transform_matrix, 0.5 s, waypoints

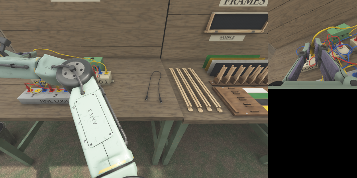R 800 517 253, 96 -1 -29, -12 -92 -36, 11. Base. Head 0 40. Camera 241 0 501, 77 0 -64, 0 -100 0
matrix: 0.264 -0.124 0.957 0.800 -0.380 -0.925 -0.015 0.517 0.886 -0.360 -0.291 0.253; gripper: 0.011
base: 0.000 0.000 0.000
head: 0.000 0.700

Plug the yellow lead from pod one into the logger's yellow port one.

matrix: 0.182 0.004 0.983 0.725 -0.004 -1.000 0.005 0.567 0.983 -0.005 -0.182 0.183; gripper: 0.000
base: 0.001 0.000 0.000
